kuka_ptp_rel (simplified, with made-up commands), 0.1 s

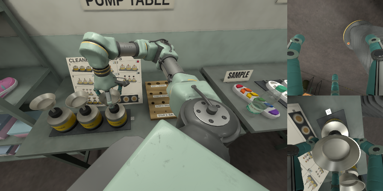R joints 84 48 -70 124 -132 131 122, 404 -212 183, 1 2 -100, 7 100 2, 78, tips 0 -49 146, 40 25 146, -39 23 146. L joints 99 84 -84 135 -122 124 -63, 301 384 188, 0 0 -100, 33 -95 0, 142, tips 0 82 147, 71 -41 147, -71 -41 147. Torso joints 446. Base. Head -50 48. Camera 75 -60 567, 43 -52 -74, -77 -64 0

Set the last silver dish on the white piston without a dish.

R: GRIP(96.9)
R: SET_thumb({thumb_x 0.0, thumb_y -8.1, thumb_z 0.0})
R: SET_index({index_x 7.5, index_y 4.3, index_z -0.1})
R: SET_middle({middle_x -7.6, middle_y 4.3, middle_z 0.0})
